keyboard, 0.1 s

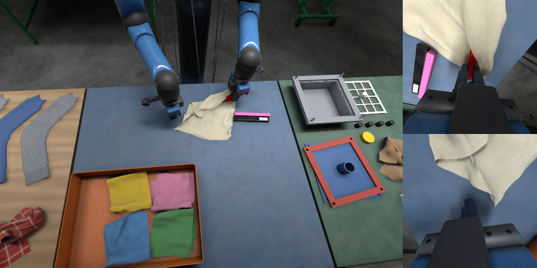R -82 692 371, 0 100 0, 36 0 -93, 0. L 189 681 473, 0 100 0, -29 0 96, 15. Base. Camera 704, 5 92 39, 100 -6 0

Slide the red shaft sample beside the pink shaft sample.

L> x5
